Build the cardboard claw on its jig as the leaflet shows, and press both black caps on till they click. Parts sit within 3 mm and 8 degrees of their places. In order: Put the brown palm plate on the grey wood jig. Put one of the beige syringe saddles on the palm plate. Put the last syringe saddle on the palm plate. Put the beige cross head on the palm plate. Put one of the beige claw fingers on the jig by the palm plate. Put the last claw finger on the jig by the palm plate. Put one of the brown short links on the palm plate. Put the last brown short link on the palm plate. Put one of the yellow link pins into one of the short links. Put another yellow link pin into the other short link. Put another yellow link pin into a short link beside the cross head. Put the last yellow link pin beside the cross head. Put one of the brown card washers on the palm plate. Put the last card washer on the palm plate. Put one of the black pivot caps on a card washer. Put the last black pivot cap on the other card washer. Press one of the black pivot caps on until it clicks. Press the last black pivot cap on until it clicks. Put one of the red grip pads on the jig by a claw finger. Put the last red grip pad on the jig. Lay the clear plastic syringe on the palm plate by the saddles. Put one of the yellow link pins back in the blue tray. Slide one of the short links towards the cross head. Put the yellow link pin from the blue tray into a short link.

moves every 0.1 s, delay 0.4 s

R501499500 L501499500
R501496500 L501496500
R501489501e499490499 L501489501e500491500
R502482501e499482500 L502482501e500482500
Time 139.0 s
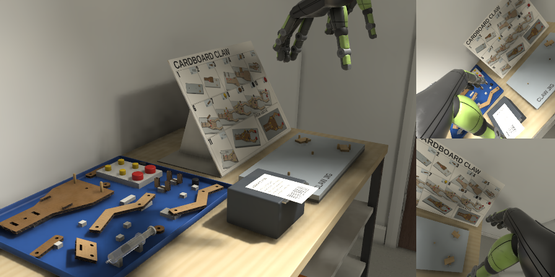C519 R587530533500600500434500575096t515488623i521606624m504606625r487607622l472604602e660495566 L549532456500600500566500425096t515512623i521394624m504394625r487393622l472396602e585505367

R502480501e499479500 L501479501e501478499
R501485500e499484500 L501483501e501483499
R501492500 L501491500e501491500
hold
L502499500
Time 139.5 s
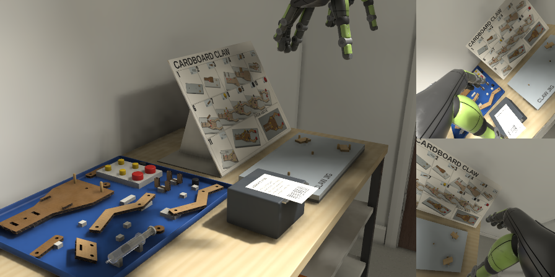C519 R587524533500600500434500575096t515488623i521606624m504606625r487607622l472604602e660490566 L549527456500600500566500425096t515512623i521394624m504394625r487393622l472396602e585502367

hold
hold
hold
B498504496
B494512488
B490522477
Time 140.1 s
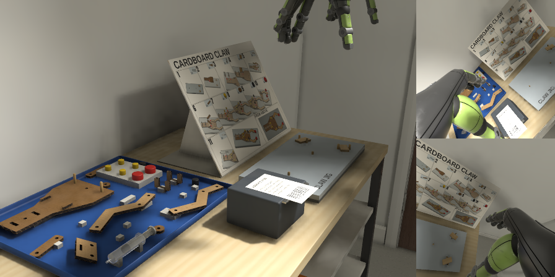C519 R587522533500600500434500575096t515488623i521606624m504606625r487607622l472604602e660486566 L549524456500600500566500425096t515512623i521394624m504394625r487393622l472396602e585497367

B487532468
B483541460
B480547454
B479551450
B479554447
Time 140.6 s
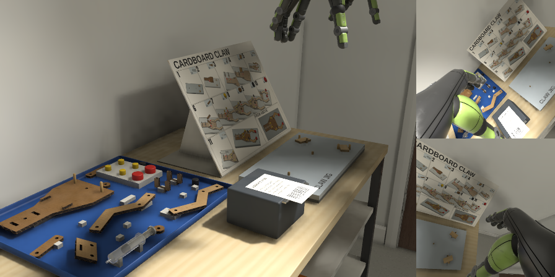C519 R588522531500600500438500579096t515488623i521606624m504606625r487607622l472604602e661486561 L546523456500600500562500422096t515512623i521394624m504394625r487393622l472396602e579497365

B479554446
B479552448
R502499502 B480548452
B482543457
B485536464
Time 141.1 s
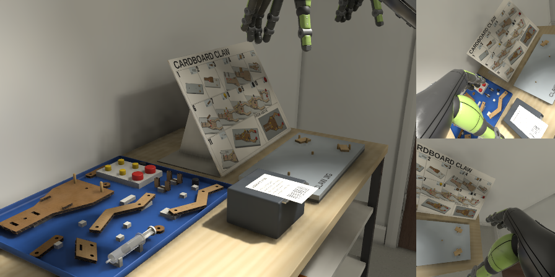C519 R586521518500600500454500589096t515488623i521606624m504606625r487607622l472604602e664486536 L531524452500600500546500411096t515512623i521394624m504394625r487393622l472396602e549497358

B489527473
B493517483
B496507493
hold
hold
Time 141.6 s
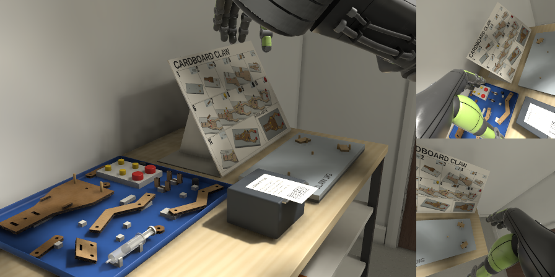C519 R584521508500600500469500595096t515488623i521606624m504606625r487607622l472604602e664486512 L518524451500600500531500405096t515512623i521394624m504394625r487393622l472396602e518497357

hold
hold
hold
hold
hold
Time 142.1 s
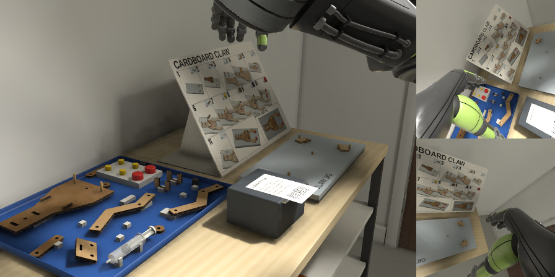C519 R585521508500600500471500596096t515488623i521606624m504606625r487607622l472604602e664486508 L518524453500600500529500404096t515512623i521394624m504394625r487393622l472396602e513497357

hold
hold
L492505499t500496501i500504501m500505500r500505500l500503502
L481512499t500489501i500512501m500512500r500512500l500509505
L472518499500497500500t500488501i500514501m500512500r500512500
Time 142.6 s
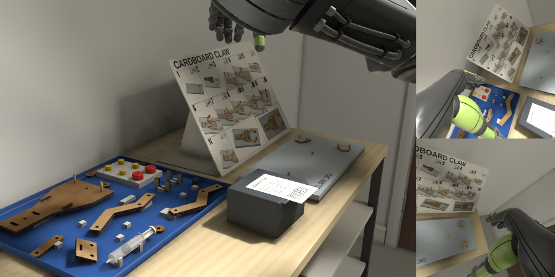C519 R583521507500600500471500596096t515488623i521606624m504606625r487607622l472604602e663486507 L517524452500600500529500404096t515512623i521394624m504394625r487393622l472396602e513497357

L466522498500494500500t500487500i500511500m500512500r500512500l501509504
L461525498500492501500t500496500i500501500m500501500r500506500
L458527498500491501500t500481500i500509500m500506500r500506500l501506502
L457529498500490501500t500494500i500502500m500502500
L457529498500490501500t501480499i500510500m500507500
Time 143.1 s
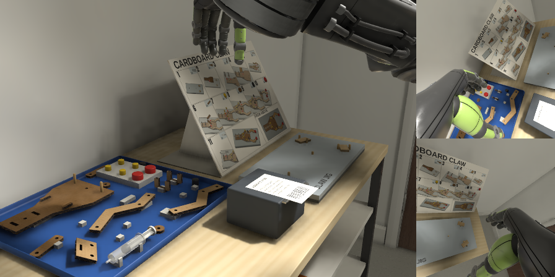C519 R583521507500600500471500596096t515488623i521606624m504606625r487607622l472604602e663486507 L507531452501600500532500405079t515501624i521408626m504406625r488405622l472404607e514498356

L457528498500490501500t500506500i500499500m500502500
L457528498500490501500
L457529499500490501500
L457528499501489501500
L457528498501489500500
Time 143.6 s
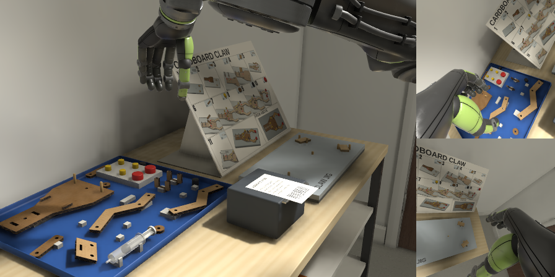C519 R583521507500600500471500596096t515488623i521606624m504606625r487607622l472604602e663486507 L483547452501600500548499412052t516482624i521417626m504413625r488413622l473411609e513498356

L457528498500490501500
L457529499500490501500
L457528499500490501500
L457528498500489501500
L456528499500489501500
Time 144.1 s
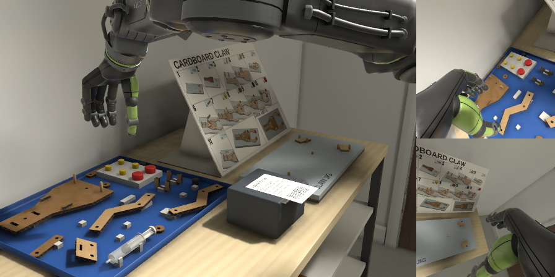C519 R583521507500600500471500596096t515488623i521606624m504606625r487607622l472604602e664486507 L458563451501600500564499424064t515493625i521413626m504413625r488413622l473411609e507501364

L457529499500490501500
L458529499500490501500
L463530498501491501500
L471531499501494501500
L484530499500497501500
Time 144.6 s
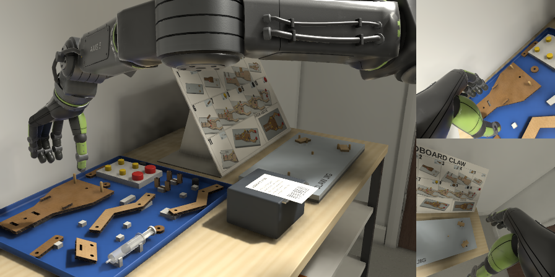C519 R583521507500600500471500596096t515488623i521606624m504606625r487607622l472604602e664486507 L433580451501600499578499437064t515493625i521413626m504413625r488413622l473411609e499511377

L495526500
L500514500
hold
L502498500
hold
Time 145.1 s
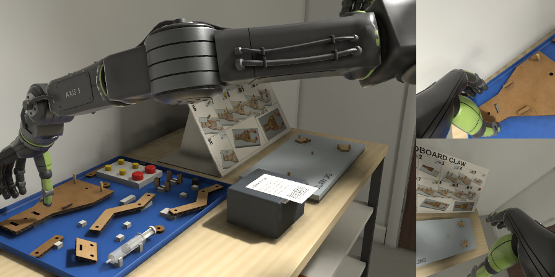C519 R583522507500600500471500596096t515488623i521606624m504606625r487607622l472604602e664486508 L418597450501600500584499446064t515493625i521413626m504413625r488413622l473411609e495524392

hold
hold
L502497500
L503496500
hold
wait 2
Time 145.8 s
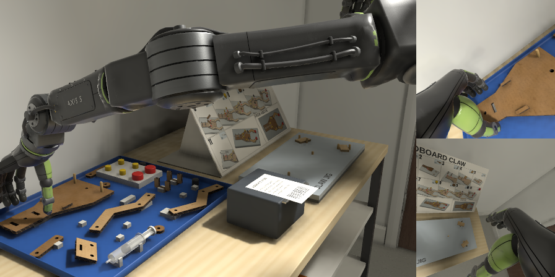C519 R583521507500600500471500596096t515488623i521606624m504606625r487607622l472604602e664486507 L417600450500600500584499446064t515493625i521413626m504413625r488413622l473411609e495526394

L504503501501499500500
L506508503
L505509502500499501500
L503507500
L502505500
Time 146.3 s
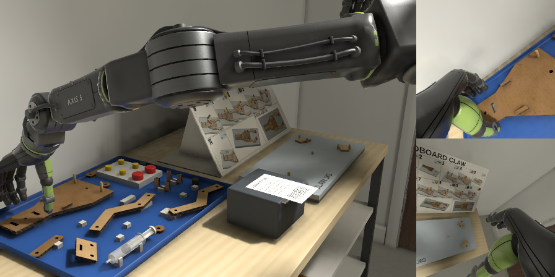C519 R583521507500600500471500596096t515488623i521606624m504606625r487607622l472604602e664486507 L418599451500600500584500446064t515493625i521413626m504413625r488413622l473411609e495525393

L502503500
hold
L501499499
hold
hold
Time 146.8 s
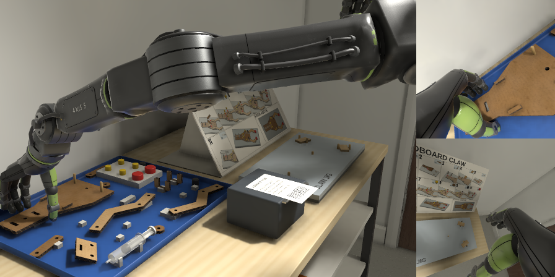C519 R583521507500600500471500596096t515488623i521606624m504606625r487607622l472604602e664486507 L419604452500600500585500448064t515493625i521413626m504413625r488413622l473411609e495527394

Lt500497500i500504500m500505500r500505500l500505500
hold
Lt500497500m500505500r500505500l499504500
Lt500497500i500504500m500505500r500505500l499504500
Lt500497500i500504500m500505500r500505500l500505500
Lt500497500i500504500m500505500r500505500
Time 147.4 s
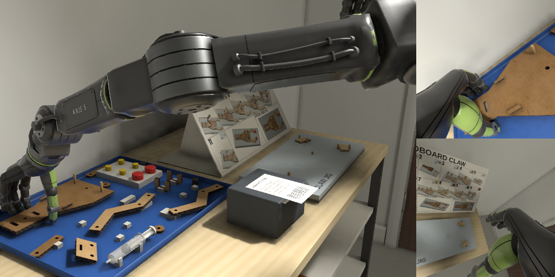C519 R583521507500600500471500596096t515488623i521606624m504606625r487607622l472604602e664486507 L419605451500600500585500448063t515492625i521414626m504414625r488414622l473413609e495527394

Lt500496500i500505500m500502500r500505500l500505500
Lt500501500i500505500m500499500r500505500l500505500
Li500501500m500501500r500501500
Lt500495499i500502499m500502499
Lt500488499i500503499m500504499r500501500
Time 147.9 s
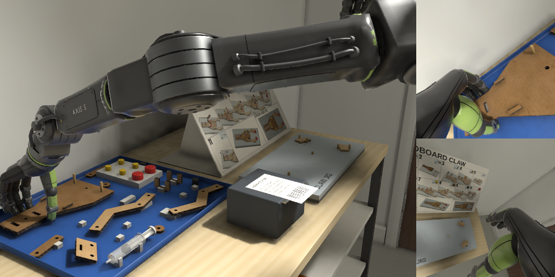C519 R583521507500600500471500596096t515488623i521606624m504606625r487607622l472604602e664486507 L419605452500600500585500448052t515489625i521421626m504422626r488422622l473421609e495527394

Lt500488499i500504499r500501500
Lt500488499i500506500m500504500l500502500
L502496500r500502499
L502494500
L502491499i500506499m500504499
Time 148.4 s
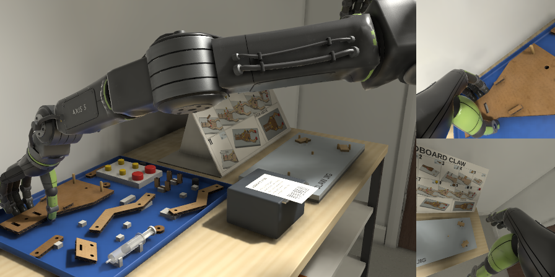C519 R583521507500600500471500596096t515488623i521606624m504606625r487607622l472604602e664486507 L419605451500600500585500448051t516489624i521423625m504423625r487424622l472426609e495527394

L502489499
L502489500
L502490500
L501493499
L501496499
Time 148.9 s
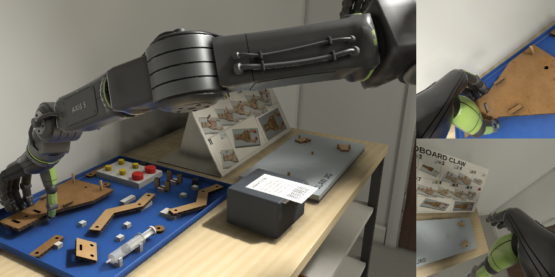C519 R583521507500600500471500596096t515488623i521606624m504606625r487607622l472604602e664486507 L419603451500600500585500448050t516488624i521423626m504423626r487424621l472427609e495526394

L502498500
hold
L502496500
L502487499
L501475499
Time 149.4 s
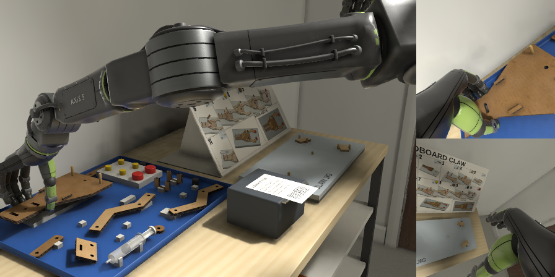C519 R583521507500600500471500596096t515488623i521606624m504606625r487607622l472604602e664486507 L419599451500600500585500448050t516488624i521423626m504424625r487424621l472427609e495525392

L501464500t499489499r500501500
L504457501
L515457502500501500500
L528461505
L540471508
L548482509e508487478
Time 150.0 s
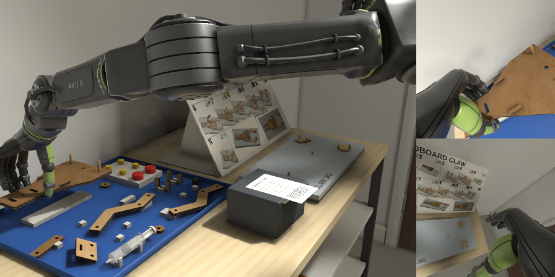C519 R583521507500600500471500596096t515488623i521606624m504606625r487607622l472604602e664486507 L419590451500600500585501448050t516488624i521423625m504424625r487424621l472427609e495522390

L551491510500501499500
L551495510
L552498510
L553499510500501499500
L552500510
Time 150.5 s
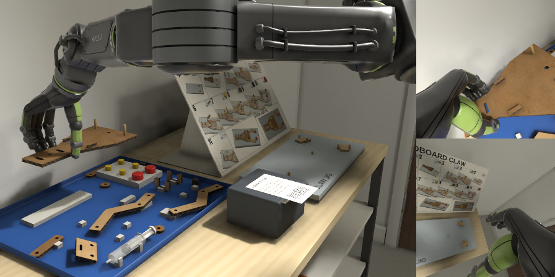C519 R584521507500600500471500596096t515488623i521606624m504606625r487607622l472604602e664486507 L435573454499600500585501447050t515488624i521423625m504423625r487424621l472427609e498512378

L551500511
L551499512
L551499513
L550499515499501499500
L549499518
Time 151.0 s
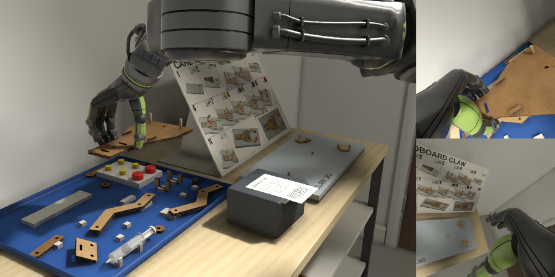C519 R583521507500600500471500596096t515488623i521606624m504606625r487607622l472604602e664486507 L463572460499600500584501446050t515488624i521423625m504423625r487424621l472427609e501508373

L548499520
L547499521500501500500
L547499522
L546499523
L545499525e496525552
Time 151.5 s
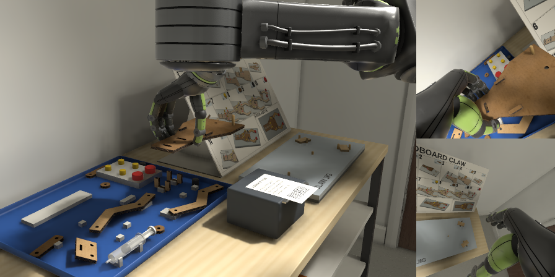C519 R584521507500600500471500596096t515488623i521606624m504606625r487607622l472604602e663486507 L490572468499600499584501446050t515488624i521423625m504423625r487424621l472427609e498513379

L545499526e500524555
L545499526500501500500e507524558
L544501526
L544503526
L544507525499501499500e519508553
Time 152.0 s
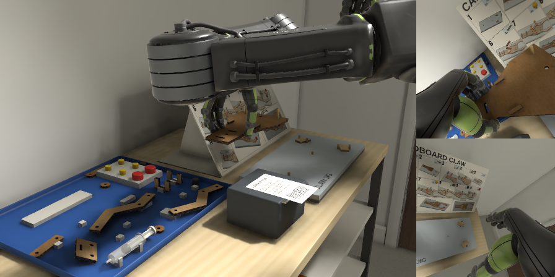C519 R583522507500600500471500596096t515488623i521606624m504606625r487607622l472604602e663486507 L515572480499600500584501445050t515488624i521423625m504423625r487424621l472427609e494527403

L541516523e519497547
L535524519e517494538
L523532511e513503522
L511536504e508513507
L504533500
